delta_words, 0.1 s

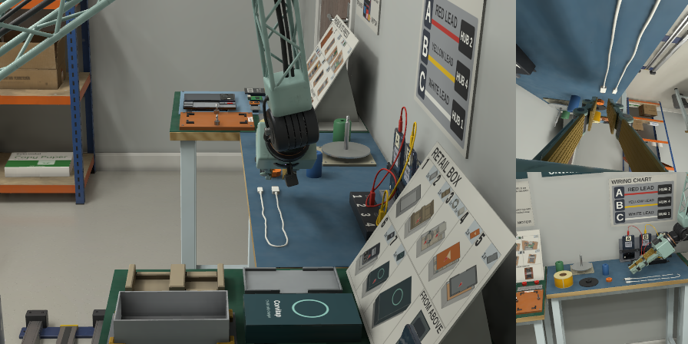R 60 670 1820, -5 57 82, -100 0 -6, 26. Camera 738, 1 35 94, 100 -2 0

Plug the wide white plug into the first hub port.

R down 10 away 10 tipaway 0
